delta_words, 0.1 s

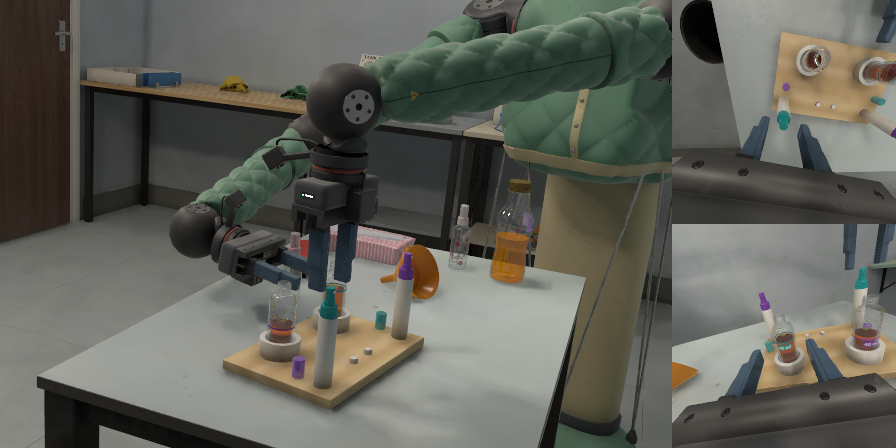R -16 366 1096, 87 14 -48, -48 0 -88, 60. L 18 290 878, 1 100 0, 59 -1 81, 40. Base. Camera 449, 2 25 97, 100 -9 0

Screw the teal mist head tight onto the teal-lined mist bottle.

R right 23 down 7 near 13 L right 1 down 16 near 1 B500500500
